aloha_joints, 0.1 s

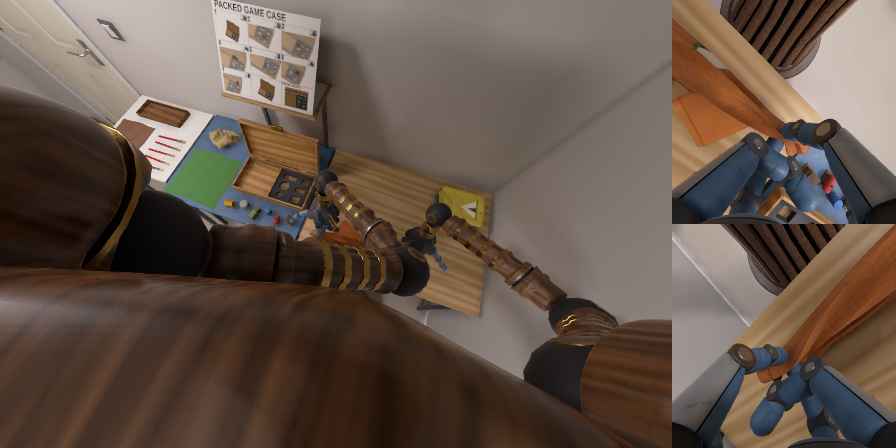R joints 67 48 -123 102 57 -87 54, 388 -217 169, -35 0 -94, 94 -2 -35, 2, tips 0 -8 177, -26 0 114, 0 14 180, -145 0 158. L joints -74 57 127 106 -61 -83 -49, 377 178 193, -34 0 -94, -94 2 34, 2, tips 0 9 177, -26 0 114, 1 -13 179, -140 0 160. Torso joints 689. Base. Head 18 69. Camera 89 14 1128, 34 12 -93, 31 -95 0
[-1.293, 1.000, 2.218, 1.859, -1.063, -1.457, -0.856, 0.01, 0.000, 0.009, 0.177, -0.026, 0.000, 0.114, 0.001, -0.013, 0.179, -0.140, 0.000, 0.160, 1.169, 0.840, -2.147, 1.783, 0.990, -1.523, 0.935, 0.01, 0.000, -0.008, 0.177, -0.026, 0.000, 0.114, 0.000, 0.014, 0.180, -0.145, 0.000, 0.158, 0.689, 0.000, 0.000, 0.000, 0.319, 1.197]

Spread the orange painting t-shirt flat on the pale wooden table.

[-1.290, 0.997, 2.217, 1.850, -1.063, -1.454, -0.853, 0.00, 0.000, 0.003, 0.175, -0.026, 0.000, 0.114, 0.000, -0.006, 0.176, -0.140, 0.000, 0.160, 1.166, 0.837, -2.147, 1.771, 0.988, -1.517, 0.929, 0.00, 0.000, -0.003, 0.174, -0.026, 0.000, 0.114, 0.000, 0.005, 0.175, -0.146, 0.000, 0.158, 0.689, 0.000, 0.000, 0.000, 0.319, 1.197]
